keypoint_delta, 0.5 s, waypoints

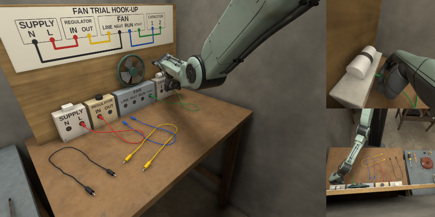R 29 417 985, -24 93 28, 76 0 65, 0, tips 22 42 129, 25 66 131, 8 54 76, -13 52 68. Base. Camera 465, -2 48 88, 100 4 0

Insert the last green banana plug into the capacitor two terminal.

R501499500497500496504501502t500495499i500504499m500500500r500500500 B500500500
